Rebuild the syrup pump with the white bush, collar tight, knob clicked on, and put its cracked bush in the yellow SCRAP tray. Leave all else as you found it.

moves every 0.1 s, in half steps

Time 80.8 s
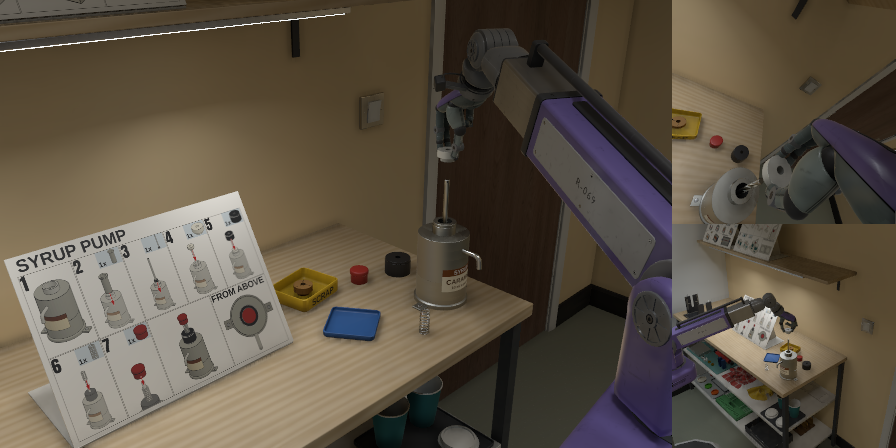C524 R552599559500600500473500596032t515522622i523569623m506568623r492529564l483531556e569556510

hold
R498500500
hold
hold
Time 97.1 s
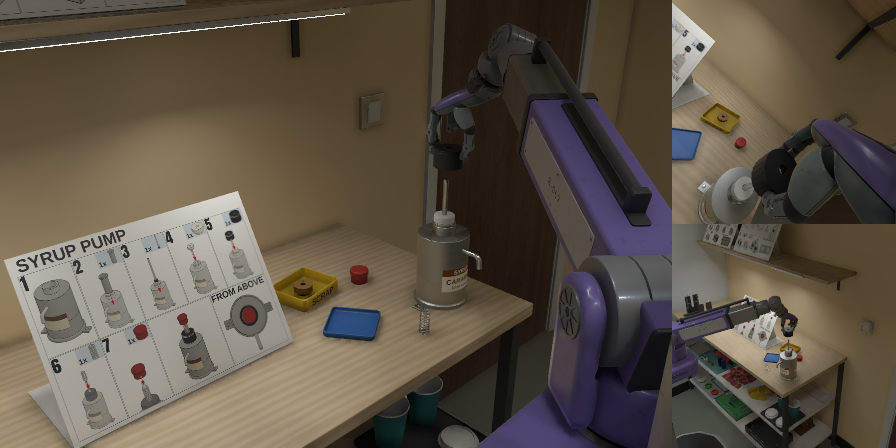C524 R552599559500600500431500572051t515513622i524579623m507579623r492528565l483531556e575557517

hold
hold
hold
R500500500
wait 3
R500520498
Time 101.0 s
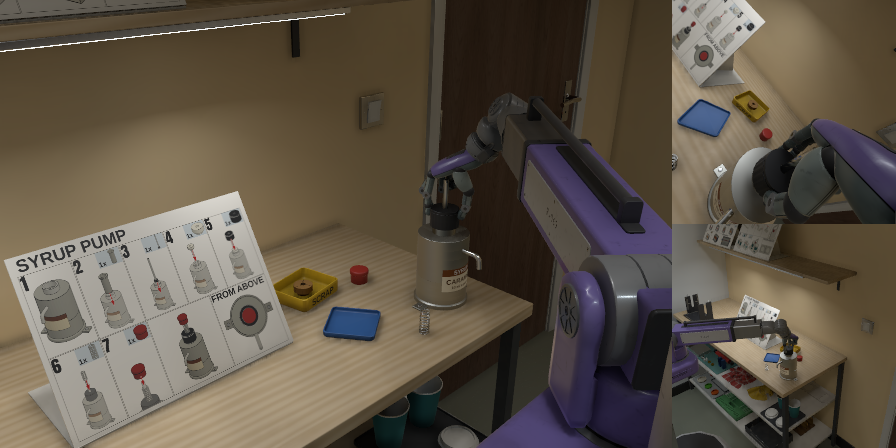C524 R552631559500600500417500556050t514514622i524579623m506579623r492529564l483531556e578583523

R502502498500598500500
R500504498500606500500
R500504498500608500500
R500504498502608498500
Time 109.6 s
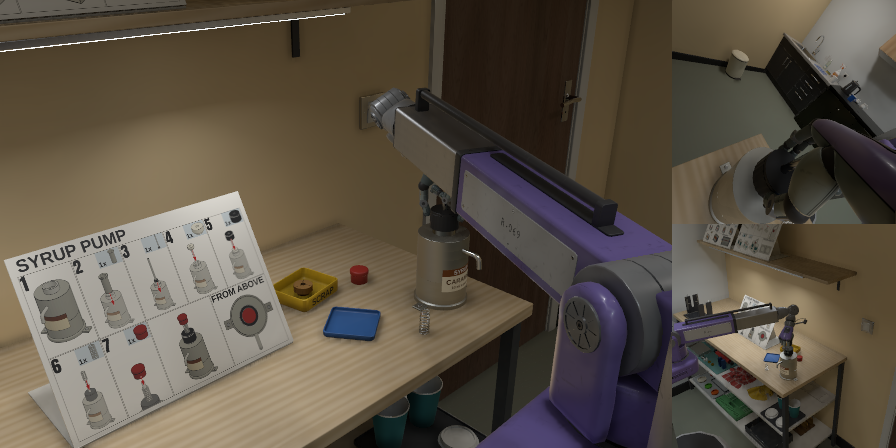C524 R552631559500600501593501464053t513513622i524581623m506581623r492528564l483531557e533583541

R500498498500474500500i500501500m500501500r500500499
R502498498500440500500t500497500i500504500m500504500
R502498498500406500500t500493500i500507500m500508500r500501505l500500502
R502498496500386498500t501494500m501507500r500501506l500500509
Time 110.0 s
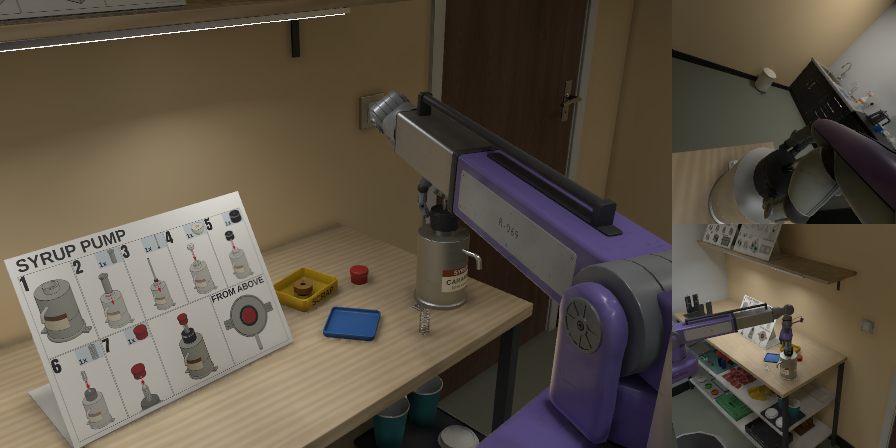C524 R552632559499600500600501492058t514511622i524584623m506584623r492528564l483531557e533583531

R500498496502384500500t501498500i500502500m501503500l500500507
R500498496502382500500t501501500i500499500m501499500r499502508
R502498498502382500500i500498500m500497500l500500505
R502498498502382500500t500501500m500498500r499502506
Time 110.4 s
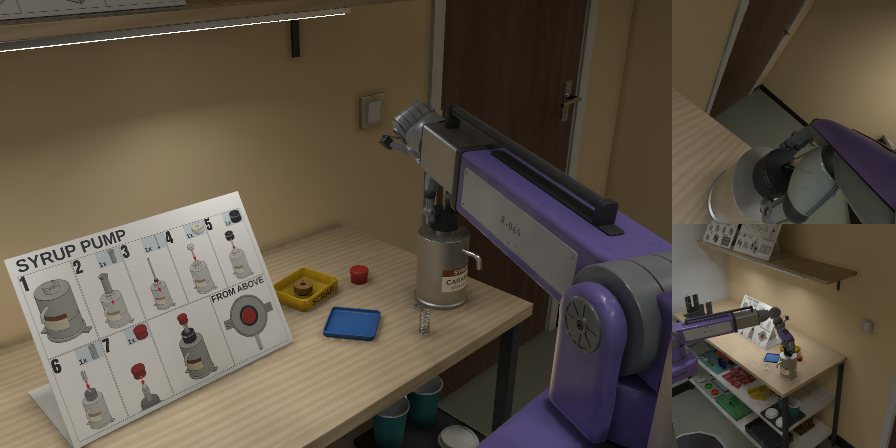C524 R552632559500600499568501573065t515507622i523587623m507588623r492530575l482531565e543583512

R502498498502382502500l500502506
R502496498502384502500l500501502
R502496500502382502500l500501502
R502498500502382504500l500501502
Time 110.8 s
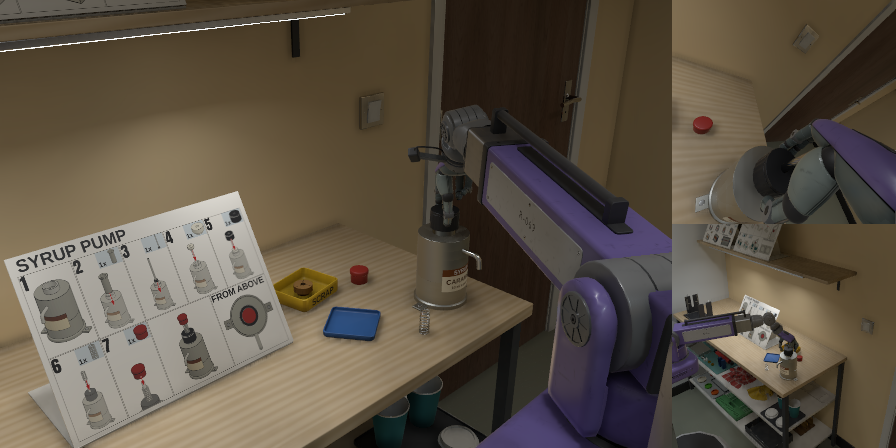C524 R552631558501600499494501600064t515508622i524587623m506587623r491532578l482531569e561583507

R502498500502384504500
R502498500500382504500
R502498500500382502500
R502498500500382504500
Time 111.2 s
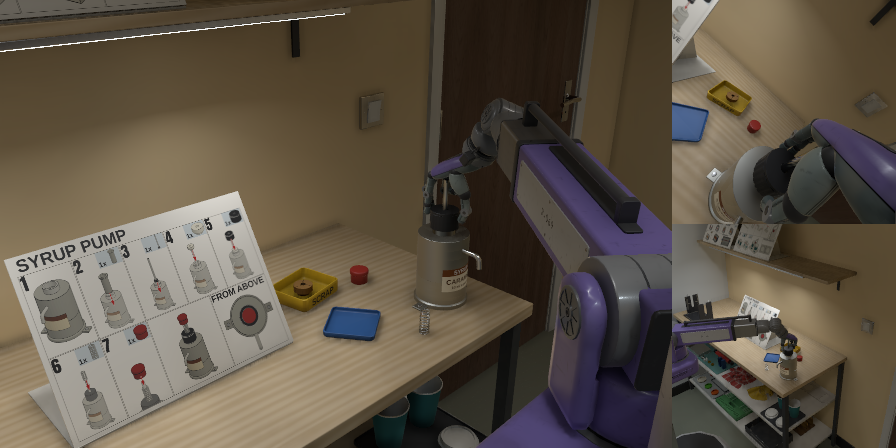C524 R552632558502600500424501565064t515508622i524587623m506587623r491532578l482532570e576583518

R502498500500390504500
R500498502498426504500
R500498500
hold
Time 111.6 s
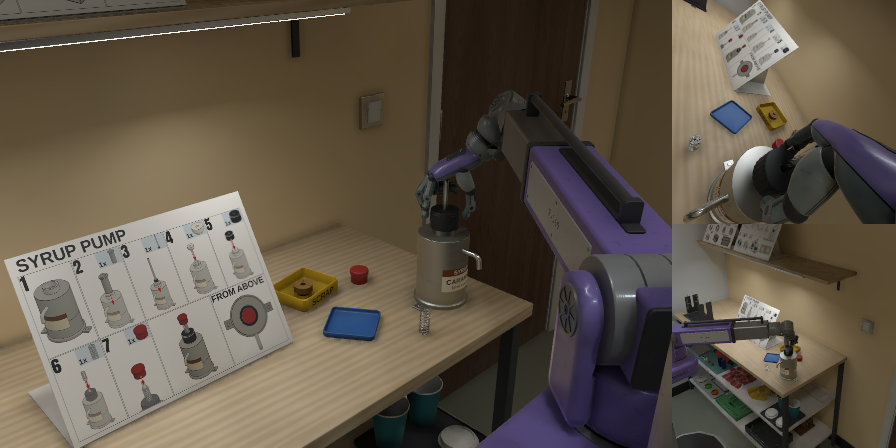C524 R552632559500600500402500519064t515508622i524587623m506587623r491532578l482532570e580583532

hold
R500498500500500500500
Rt500503500i500496500m500496500
Rt500505500i500495500m500495500
R500498498500502500500i500495500m500495500
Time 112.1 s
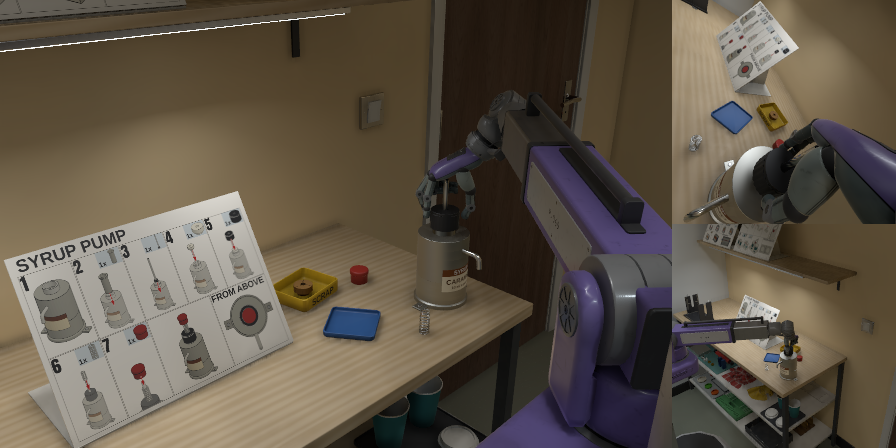C524 R552631559500600500402500519058t515510622i523584623m506584623r491532578l482532570e580583532

R500498498500504500500i500495500m500495500
R500498498500504500500t500502500i501500500m500495500
R502498498500506500500t500502500i500501500m500500499
R502498498500512500500t501512499i499493500m500493499r500499498l501500499
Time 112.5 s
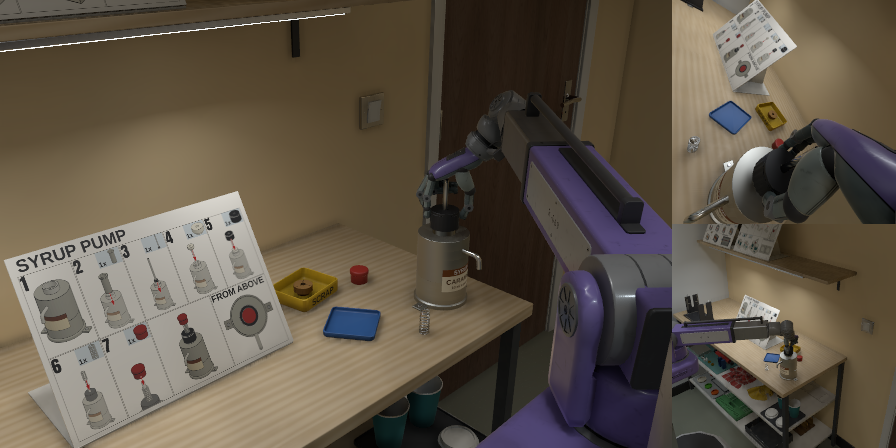C524 R552631559500600500402500522054t515513622i524583623m506582623r491532578l482532570e580583531

R502498498500524500500t503526494i498484499m499485496r500499496l501499497
R500498498500548500500t504536488i498477497m499478494l502499496
R500500498500580500500i498479497r500499496l502499496
R500498498500604500500t503537488i498478497m500478494r500499496l502500496
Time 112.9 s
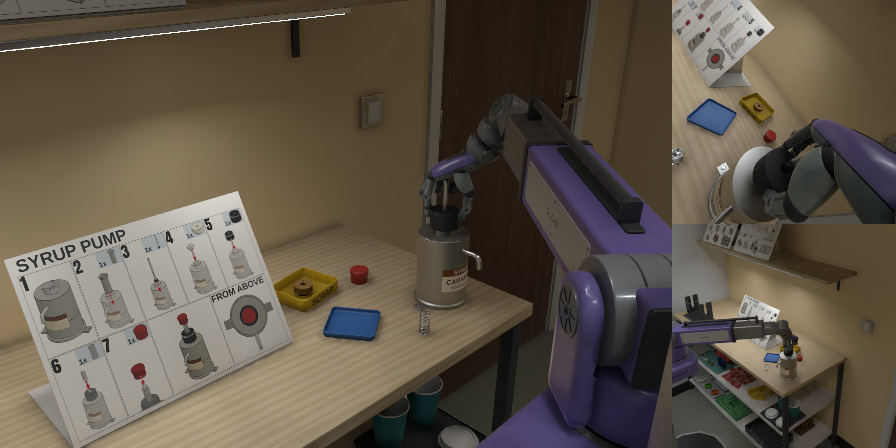C524 R552632559500600500410500544050t515515622i524580623m506580623r491531575l483531567e578583523

R500498498500614500500r500499496l501499496
R500500498502616498500r500499496l501499496
R500500498502616498500t504537487r500499496l500499496
R500500498502616498500
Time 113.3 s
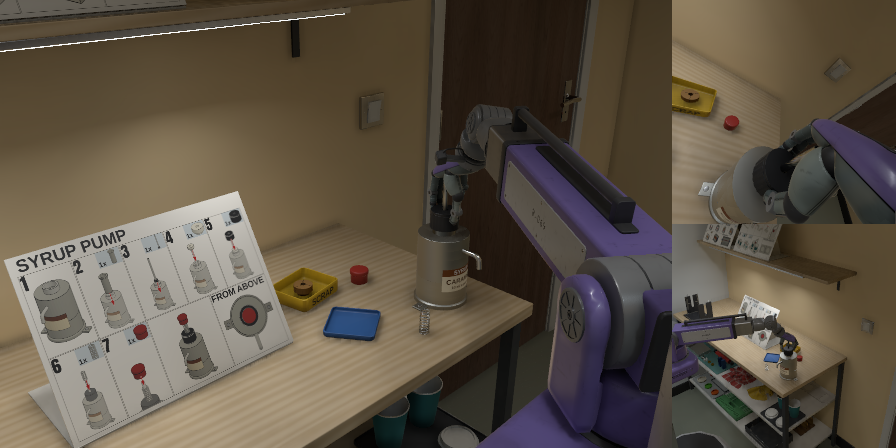C524 R552632559500600499475501597049t514515622i524580623m506580623r492529571l484530561e566583508

R500500498502616498500r500499496l500500498
R500500500500616498500
R500500500500616498500r500500496l501501498
R502500500500618498500r500500496
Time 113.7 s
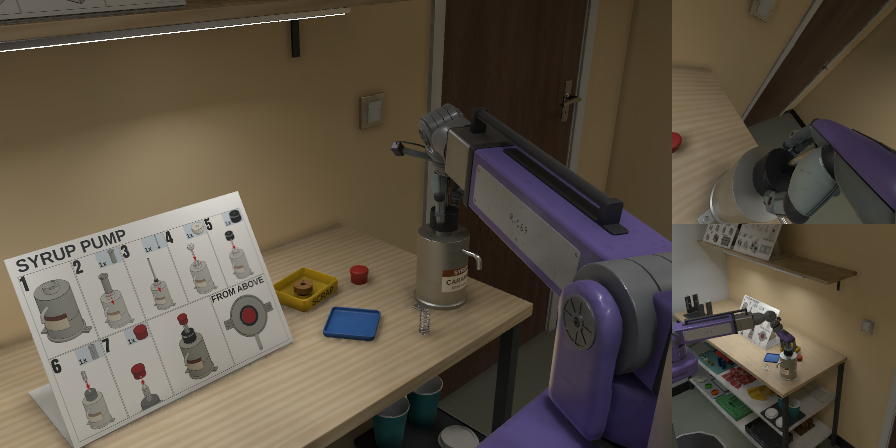C524 R552632558499600500551501586049t514515622i524580623m506580623r492529568l483530558e548583509

R502500500500618498500
R502500500498616498500
R502500500498618498500m499479494r500500497
R502500500498616498500
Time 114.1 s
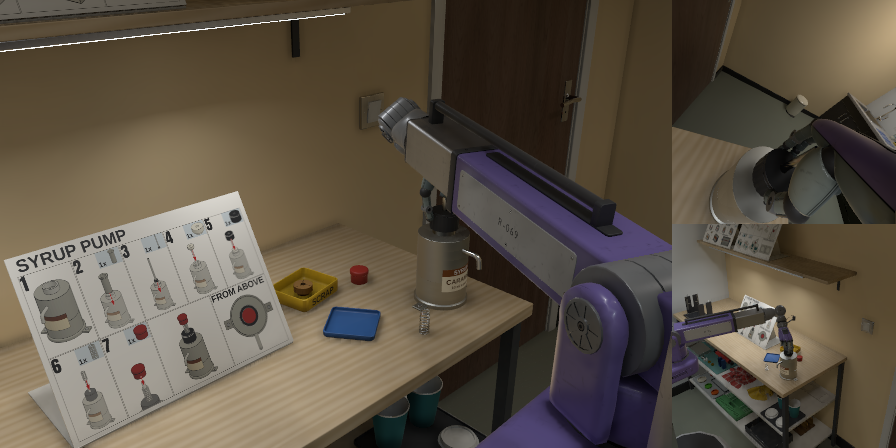C524 R552632558499600501597501523049t514515622i524580623m506579623r492529566l484531557e535583524

R502500500498616500500
R504502500498590500500
R504502500498550500500
hold
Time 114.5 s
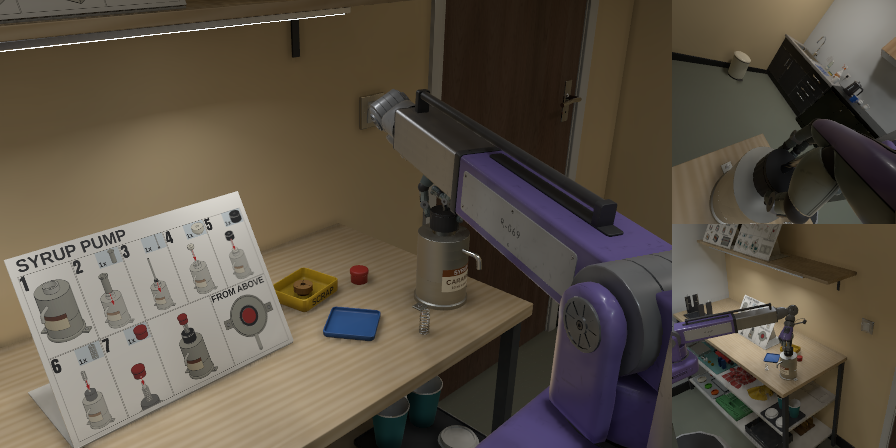C524 R552632559500600502594501466049t514515622i524580623m505579623r492529565l484531556e533583540

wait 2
R502498500500500500500
hold
Rt506538487l500500501
hold
Rt504524494i499487499m501487497r500500499
R502500500t500504500i500498500m500498500r500501500l501500500
R502500500498498500500t500499500i500501500m500501500r500500501
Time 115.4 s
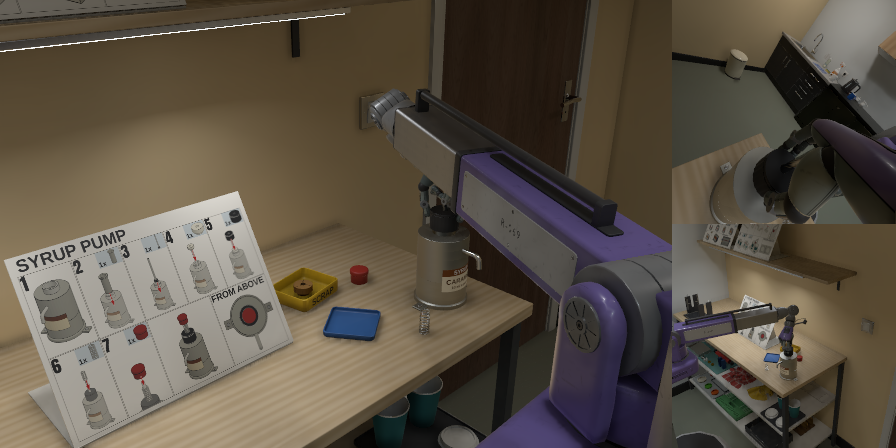C524 R552632559500600502593501463051t514514622i524580623m506580623r492529565l483531556e533583541

R502500500496496500500r500499500
R502500500496492500500t500500499i500501500m500501500r500500499
R500498498498484500500i500501500m500501500r500500499
R500498498500464500500t500497500i500504500m500504500
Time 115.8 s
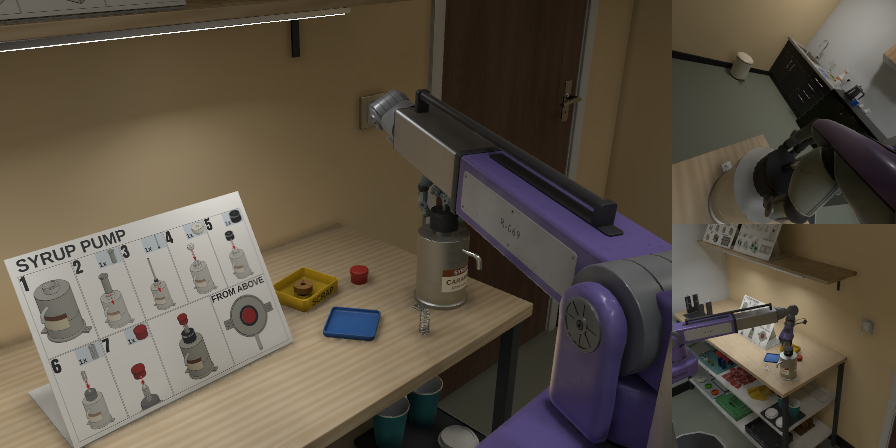C524 R552632559500600500596500471055t514512622i524582623m505582623r492528565l484531556e533583540

R502498498502430500500t501492500i500507500m500508500r500500503l499500502
R502498498502400500500t501494500i500505500m501507500r500499505l499500508
R502498496500386500500t501498500m501503500r499502509l499500507
R500498496500382500500t501502500i500499500m501499500r499501505l499501510
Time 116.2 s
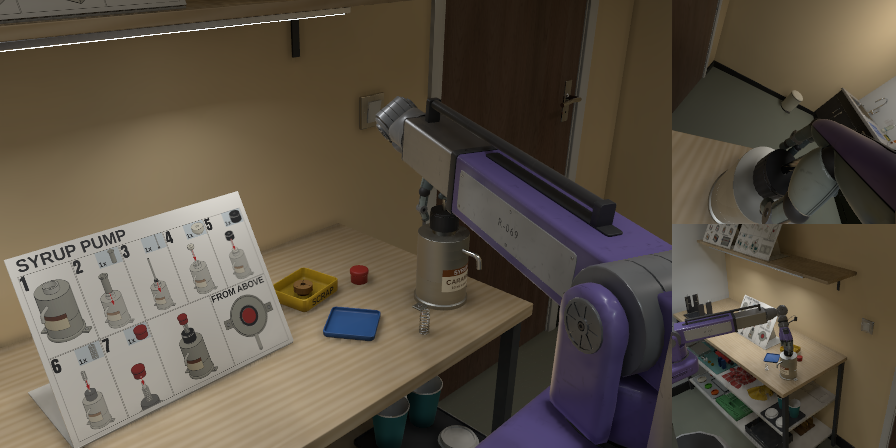C524 R552632559500600499593501536067t514507622i524587623m506589623r492529572l483530563e535583524

R502498498502382500500m500498500r499501503
R502498498504382500500m500498500r500501503l500501503
R502498498504382502500r500501503l500501502
R500498498502382502500l500501502
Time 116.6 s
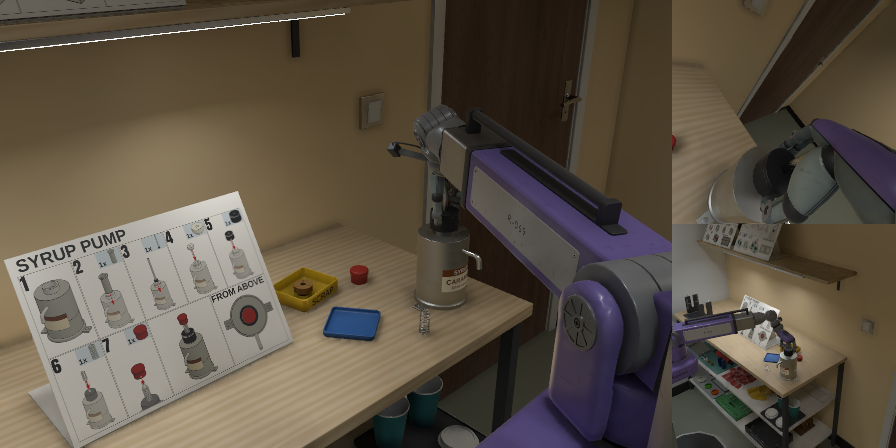C524 R552632559500600499538501593063t515508622i524586623m506587623r492530576l482532568e549584509

R502496498502382502500r500501502l500501502
R502496498502384502500l500501502
R504496500502382502500
R502498500502382504500
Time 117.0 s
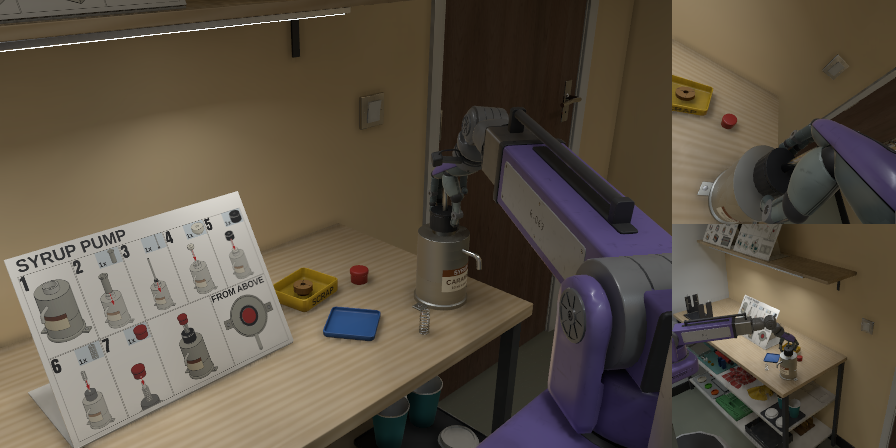C524 R552632558502600499460501591063t515508622i524586623m506587623r492531578l482532570e566584509

R502498500500382504500l500500501
R502498500500384504500
R500496502500382502500
R500496502500398502500
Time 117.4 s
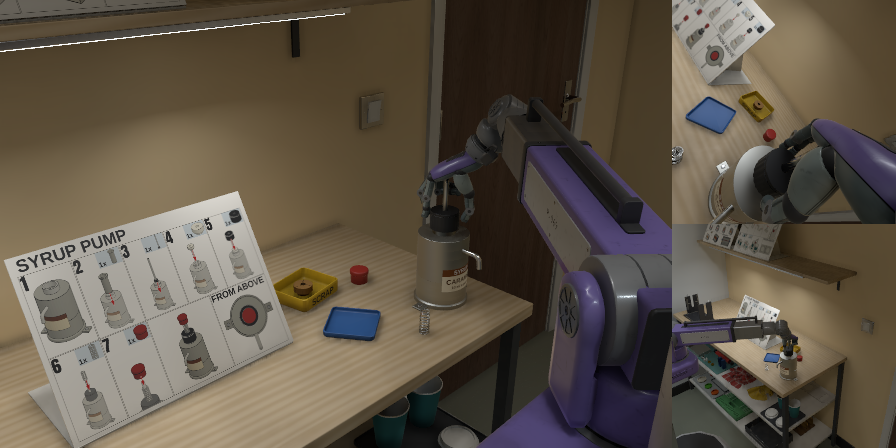C524 R552632559501600501406501535063t515508622i524586623m506587623r492531578l481532570e578583524

R500496500498438502500
R502498498
R500498498498496502500
hold
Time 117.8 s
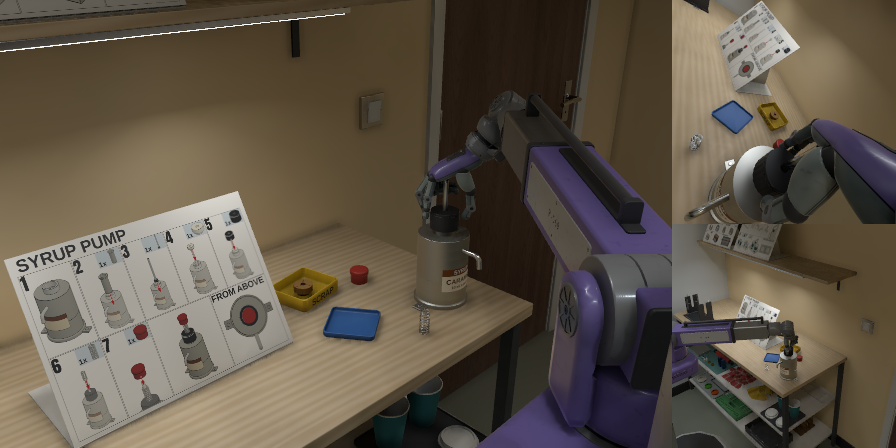C524 R552632559500600500402500518063t515508622i524586623m506587623r492531578l481532570e580583532

hold
R500498498500502500500t500501500m500499500
R500498498500504500500t500504500i500496500m500495500
Rt500505500
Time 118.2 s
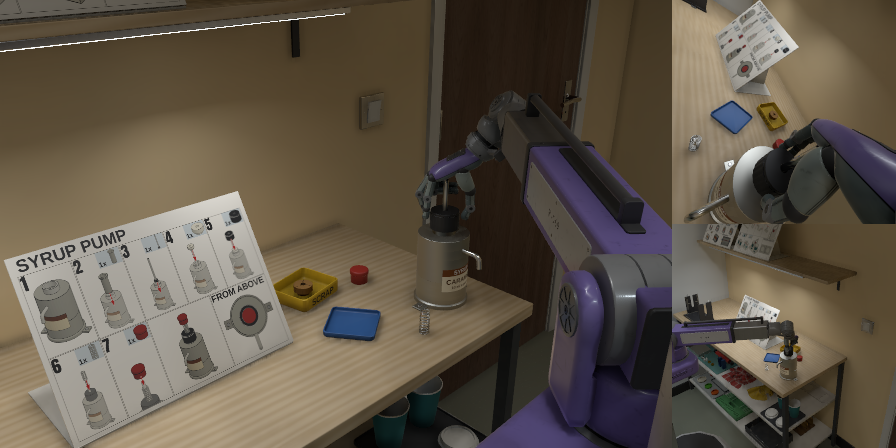C524 R552632559500600500402500520059t515510622i524584623m506584623r492531578l481532570e580583532

R500500498500504500500i500496500m500495500
R500500498500504500500i500496500m500495500
R500498498500508500500i500496500m500499500
R502498500500518500500t500499500i500501500
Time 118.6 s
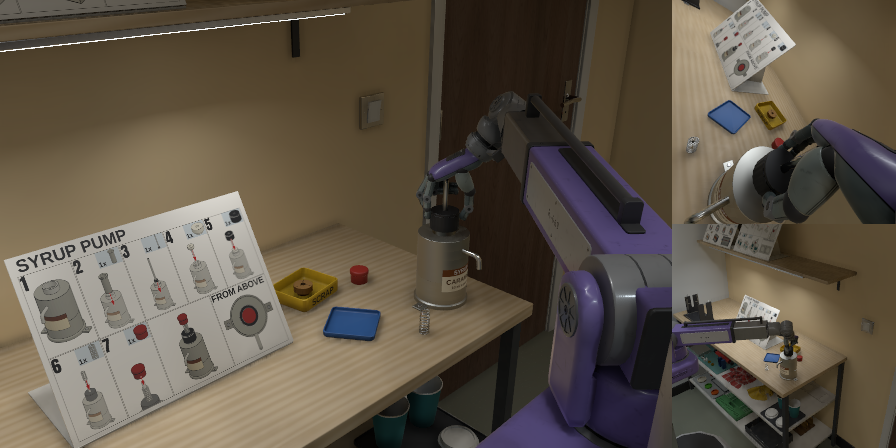C524 R552632559500600500403500524054t515512622i524581623m506582623r492531578l481532570e580583531

R502498498500532500500t501514498i499495500m500492498r500500498l501500499
R502500498500564500500t502528493i498486499m500484496r500499496l501499496
R500500498500594500500t504537488i498480498m500479494l502499496
R500498498500612500500r500499496l502499496
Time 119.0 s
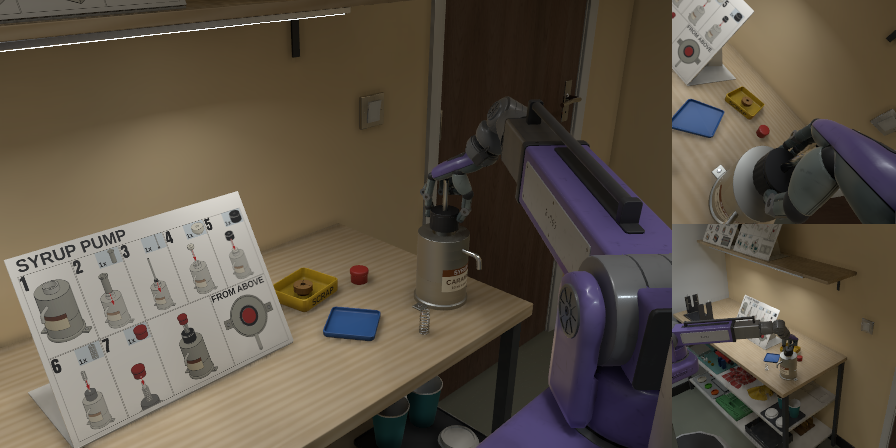C524 R552632559500600499425500567050t515516622i524580623m506581623r492530575l483531566e577584521

R500498498502616500500t504537488i498479497m499477494r500499496l502500496
R500500498502616498500r500499496l501499496
R500500498502616498500r500499496l501499496
R500500500502614498500m500478494r500499496l501499496
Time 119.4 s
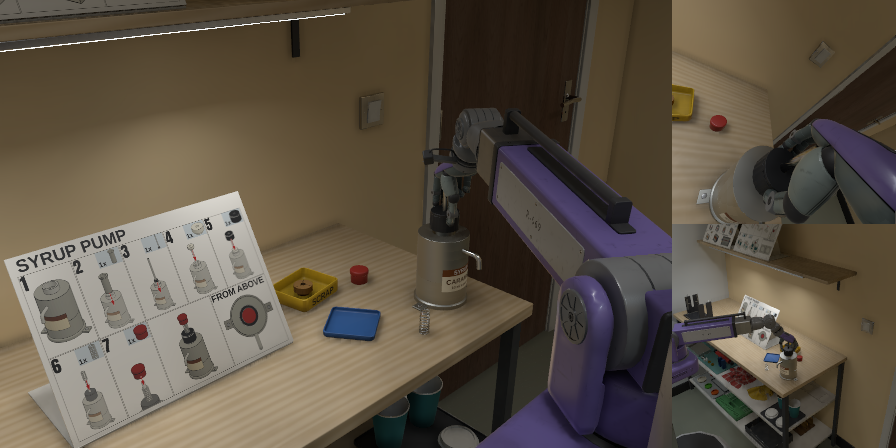C524 R552632558499600499495501600049t515515622i525580623m506580623r492529571l484530561e564584507

R500500500502616498500r500499496
R500500500500616498500t504537487r500499496l500500498
R500500500500616498500r500499496l500501498
R500500500500616498500
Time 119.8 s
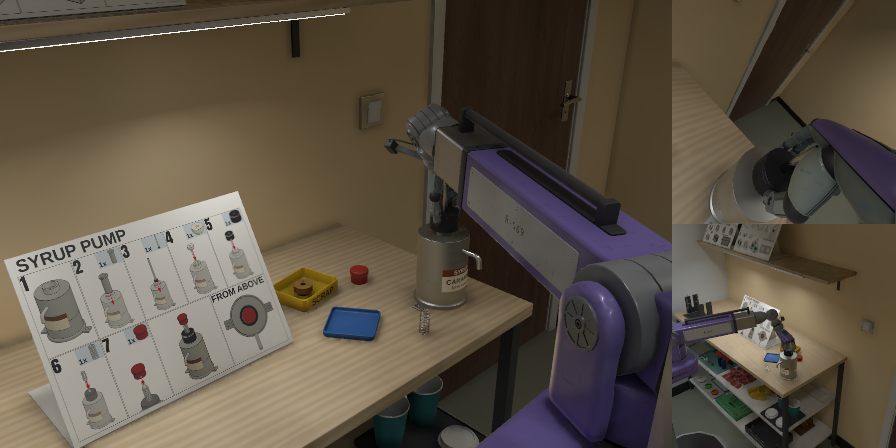C524 R552632558499600500568501574050t515515622i525580623m506580623r492528567l483531558e546584510

R500500500500616498500
R502500500498616498500r500501497
R502500502498616498500
R502500502498616498500
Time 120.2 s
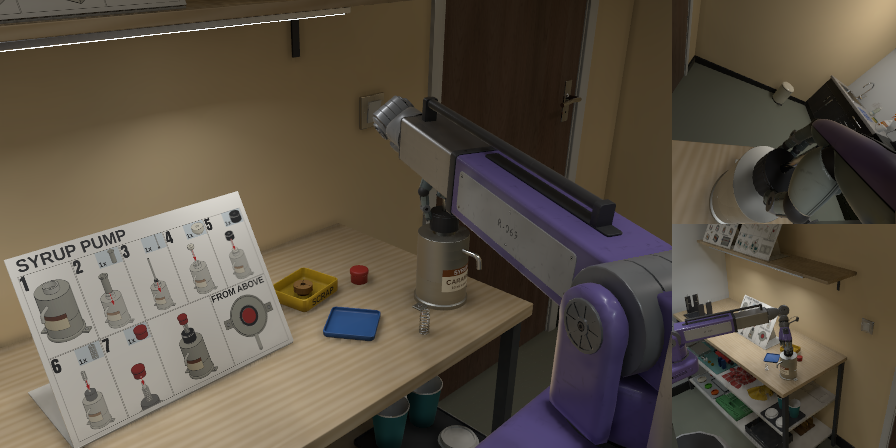C524 R552632558499600501600501504049t514515622i525579623m506580623r492528565l483531557e534583527

R502502502498608500500
R504502500498572500500
R504502500498532500500
hold
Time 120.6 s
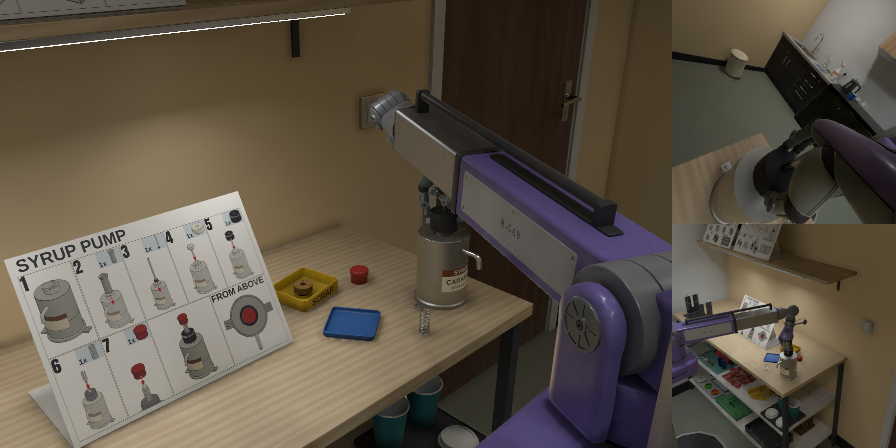C524 R552632559499600501593501463049t513515622i525579623m506580623r492529565l483531557e533583541

hold
R502498500500500500500
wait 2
Rt507538486r499500498
Rt506533490i497483498m500482496
R502500500t502514498i499493500m500492499r500500499
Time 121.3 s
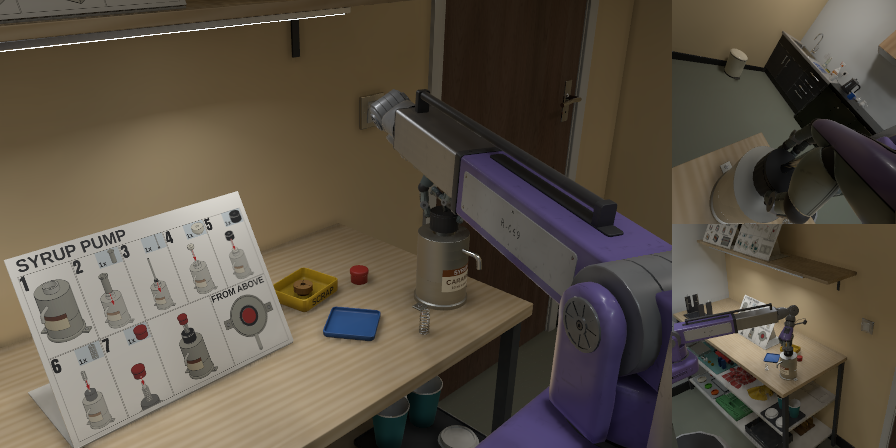C524 R552632559499600502593501463050t514515622i525579623m506580623r492528564l483531557e533583541

R502500500498498500500t499500500i501500500m500501500r501500500l501500500
R502500500498496500500t499499500i501500500l501500500
R502500500498494500500i500501500m500501500l500500501
R502498498498488498500t500500499l500500501
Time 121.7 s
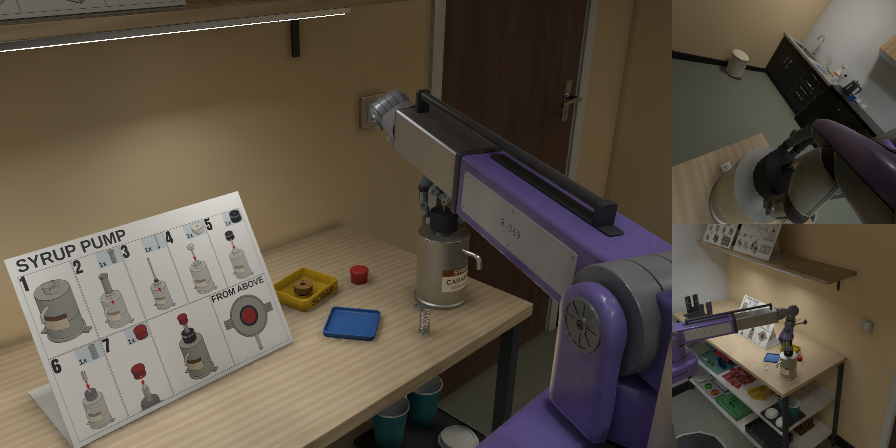C524 R552632559499600501594501465054t513512622i525581623m506582623r493528565l484531557e533583541

R502498498498478498500t500499500i500502500m500502500r499500500
R500500498500448500500t500494500i500505500m500506500r499500503l500500502
R500500498500414502500t501493500i499506500l500500506
R502498496502390500500t501496500i499504500m501504500r499502509l500499507
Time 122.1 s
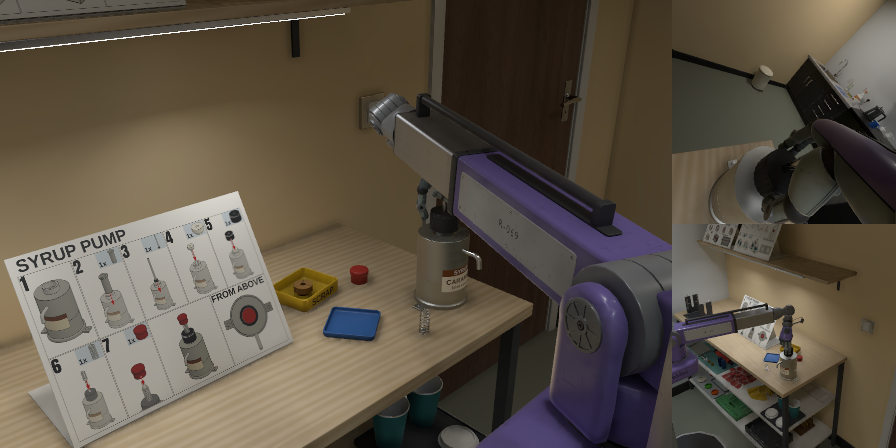C524 R552633559499600499600501498064t514507622i525586623m506587623r492528567l483531559e533584532

R502496496502384500500t501500500i499501500m501500500l499501508
R502496498502382500500t501502500r499501505l500501504
R502498498502382500500r500501503l500501503
R502498498502382500500t500502500r500501503l500501502
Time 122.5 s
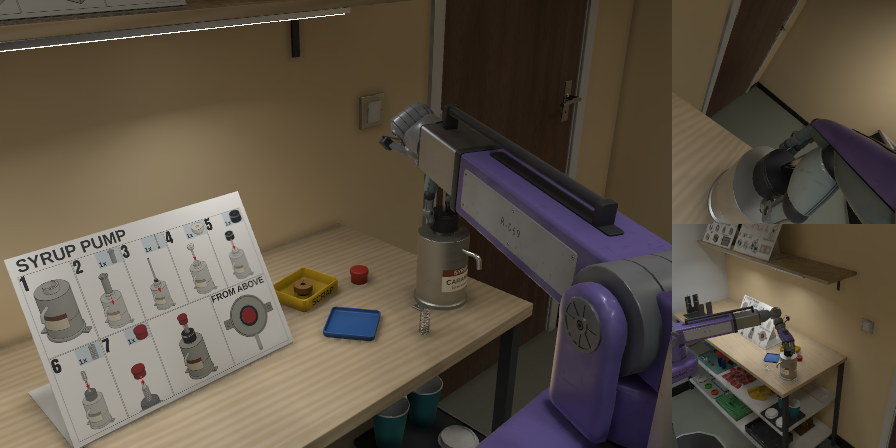C524 R552632559500600499578501563065t515507622i524587623m506587623r491530575l482531566e543584513

R500498498502382502500t500501500l500501502
R502496498502382502500l500501504
R502496498502382502500
R504496500502382504500l500500502
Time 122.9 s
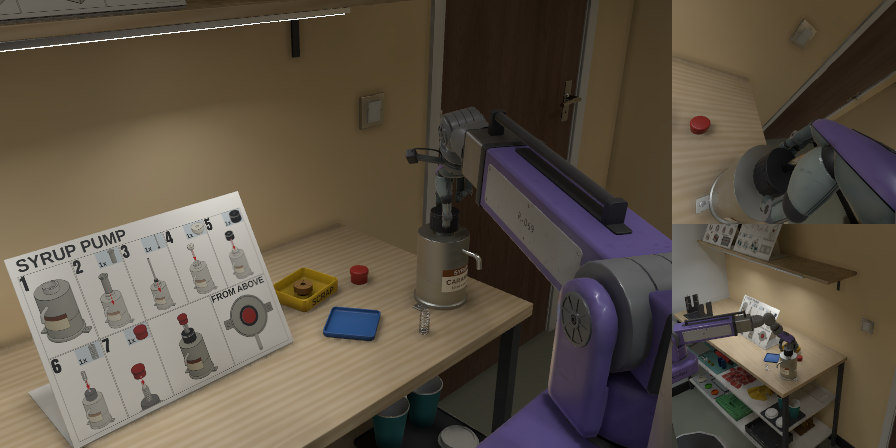C524 R552633558501600498498502600063t515508622i524587623m507587623r492531578l482532569e560584507

R502496502502384504500l500500501
R502498500502382504500l500500501
R502498500502382504500
R502498500500380504500
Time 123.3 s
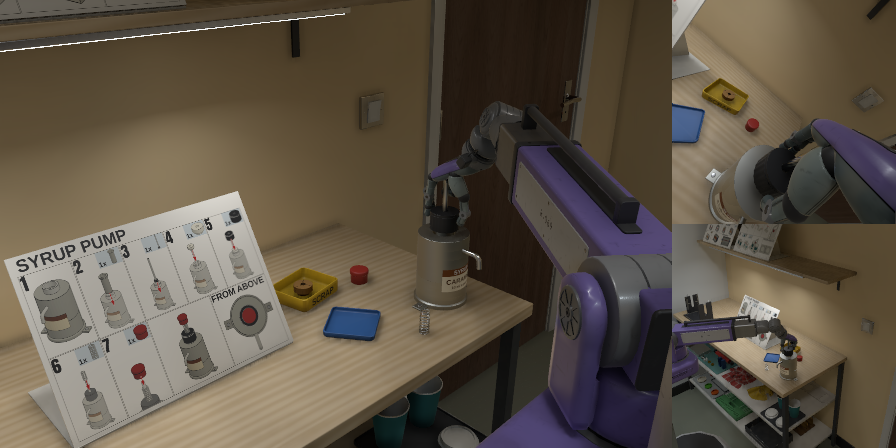C524 R552633558501600500435501576063t515508622i524587623m507587623r492531578l482532570e575584517

R502496502500384502500
R500496502498418502500
R500496500498462502500
R500498498498490502500
